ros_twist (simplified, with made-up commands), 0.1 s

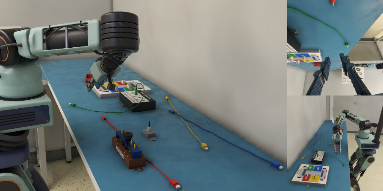R 347 231 111, -5 78 -63, -97 -18 -15, 32. Base. Camera -88 -997 479, 46 84 -30, 88 -48 2

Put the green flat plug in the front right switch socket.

twist: {linear: {x: -0.040, y: 0.038, z: -0.087}, angular: {x: 0.06, y: 0.38, z: -0.04}}
gripper: {position: 0.032}
cmd_vel: {linear: {x: 0.000, y: 0.000}, angular: {z: 0.00}}
